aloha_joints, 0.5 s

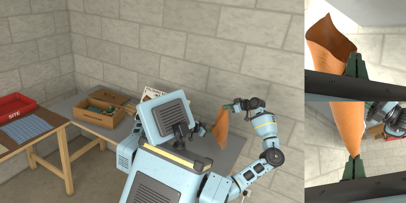R joints 143 35 -72 74 129 -69 -33, 589 -92 403, 22 85 -48, -98 21 -8, 2. L joints 121 29 -79 116 37 -58 58, 582 -32 196, 74 -56 -36, 63 77 8, 2. Torso joints 333. Base. Camera -804 -371 1137, 76 44 -48, 53 -85 6
[2.114, 0.501, -1.376, 2.017, 0.642, -1.013, 1.008, 0.02, 2.502, 0.619, -1.252, 1.283, 2.256, -1.210, -0.575, 0.02, 0.333, 0.000, 0.000, 0.000]

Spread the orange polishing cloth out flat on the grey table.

[2.299, 0.547, -1.433, 1.905, 1.015, -0.968, 0.610, 0.00, 2.529, 0.553, -1.264, 1.155, 2.191, -1.434, -0.879, 0.00, 0.335, 0.000, 0.000, -0.001]
